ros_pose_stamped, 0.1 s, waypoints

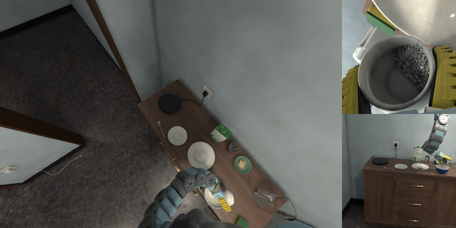R -77 -185 124, -83 -16 -54, 53 -55 -65, 84. Base. Camera 265 -34 1040, 29 -22 -93, -60 -80 0
pose: {position: {x: -0.0773, y: -0.1853, z: 0.1241}, orientation: {x: -0.756, y: -0.445, z: 0.452, w: 0.162}}
gripper: {position: 0.0839}
base: {forward: 0.0000, left: 0.0000, turn_left: 0.000}

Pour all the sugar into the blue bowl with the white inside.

pose: {position: {x: -0.0755, y: -0.1829, z: 0.1241}, orientation: {x: -0.756, y: -0.432, z: 0.470, w: 0.146}}
gripper: {position: 0.0746}
base: {forward: -0.0006, left: 0.0000, turn_left: 0.000}
